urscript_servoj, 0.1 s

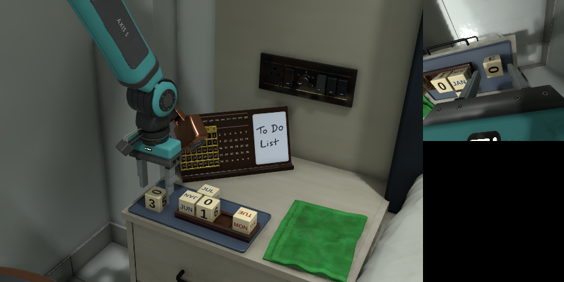R joints 23 15 135 -1 30 -10, 531 -199 62, 0 -1 -100, 21 98 -1, 60. Camera -389 -588 706, 85 24 -47, 28 -96 1
servoj([0.3980, 0.2574, 2.3610, -0.0098, 0.5185, -0.1745])
rq_move(116)

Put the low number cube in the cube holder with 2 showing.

servoj([0.3974, 0.2976, 2.3722, -0.0143, 0.4625, -0.1749])
